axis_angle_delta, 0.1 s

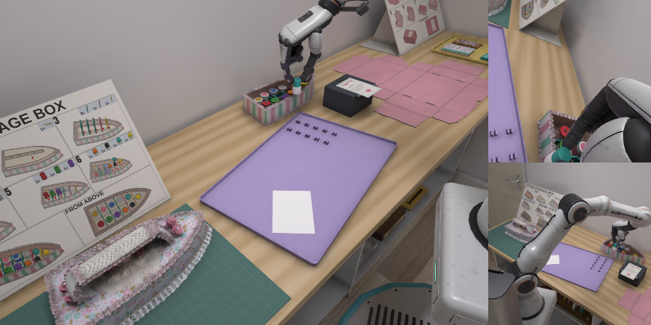R 596 -359 130, 2 3 -100, 81 58 3, 6, tips 21 48 176, 22 86 177, 9 64 89, -15 60 80, -31 59 72. Base. Camera 327 534 570, 36 -68 -64, -90 -42 -5

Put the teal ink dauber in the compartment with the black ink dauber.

position: 2.4 -4.5 0.9; rotation: -0.39 -0.37 -0.84 1.3; gripper: 0.0; thumb: 0.1 0.7 -0.2; index: 0.1 -0.7 -0.2; middle: 0.0 -0.1 0.1; ring: 0.0 0.1 0.0; little: 0.1 0.0 0.0
base: 0.0 0.0 0.0
